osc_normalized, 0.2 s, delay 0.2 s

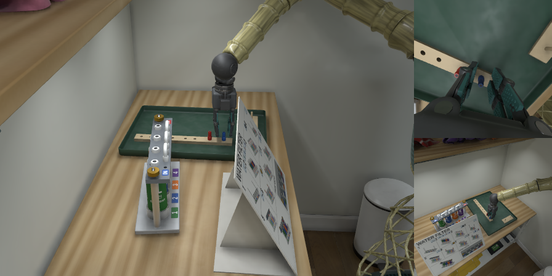R 726 -311 852, 0 0 -100, -100 -3 0, 32. Base. Camera 815 1047 1557, -2 -88 -48, -100 2 0

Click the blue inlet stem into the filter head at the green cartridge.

[0.003, 0.001, 0.000, 0.000, 0.000, 0.000, 0.95, 0.000, 0.000, 0.000]
